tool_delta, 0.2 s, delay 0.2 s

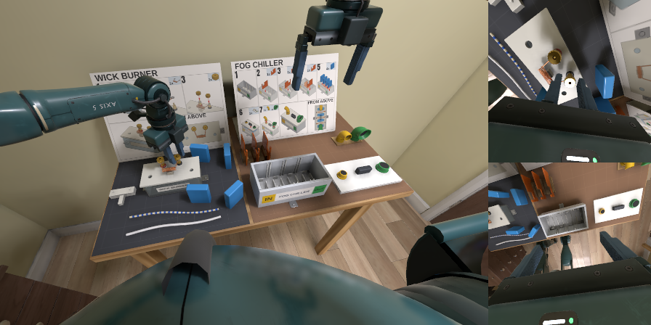R 166 181 395, 0 100 -1, 98 0 21, 110. L -210 424 411, 0 100 0, 49 0 87, 30. Base. Camera 526, 0 74 67, 100 0 0

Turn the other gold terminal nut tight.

R500500500 L500500500500500398500
